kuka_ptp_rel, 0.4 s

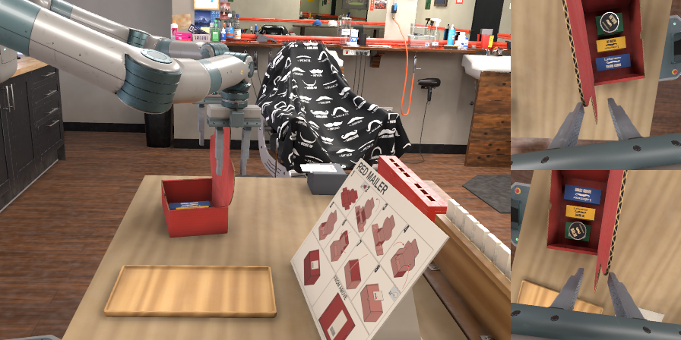R joints 67 28 -76 86 71 -92 -35, 651 -154 188, -3 0 -100, 100 1 -3, 50. L joints 66 26 -75 86 70 -93 -33, 648 137 189, -3 0 -100, -100 -1 3, 50. Torso joints 866. Base. Camera 397 -1377 594, 24 92 -31, 97 -24 3

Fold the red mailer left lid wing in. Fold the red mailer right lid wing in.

R: PTP_REL {A1 -0.02, A2 0.08, A3 0.02, A4 0.01, A5 0.06, A6 -0.02, A7 -0.08}
R: GRIP(0.4)
L: PTP_REL {A1 -0.01, A2 -0.03, A3 0.01, A4 -0.16, A5 0.05, A6 0.00, A7 -0.15}
L: GRIP(0.0)
